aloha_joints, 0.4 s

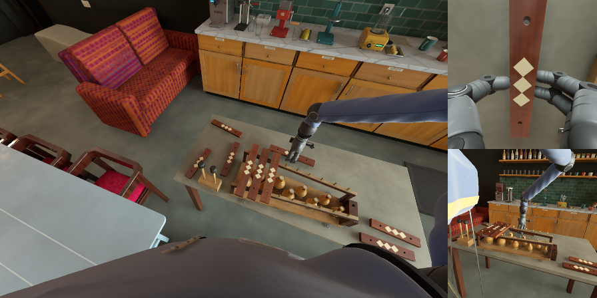R joints 84 46 -124 92 -51 -6 -21, 722 -389 39, 1 0 -100, -92 40 -1, 37, tips 0 -30 158, 15 29 159, -15 29 160. Torso joints 883. Base. Camera 131 -4 928, 57 4 -82, 5 -100 -1
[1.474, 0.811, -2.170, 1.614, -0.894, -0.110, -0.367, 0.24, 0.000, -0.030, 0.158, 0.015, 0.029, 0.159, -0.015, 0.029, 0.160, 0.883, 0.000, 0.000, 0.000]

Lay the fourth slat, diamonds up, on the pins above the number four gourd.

[1.606, 0.878, -2.147, 1.780, -1.022, -0.099, -0.283, 0.14, 0.000, -0.019, 0.154, 0.015, 0.020, 0.156, -0.015, 0.020, 0.157, 0.882, 0.000, 0.000, 0.000]
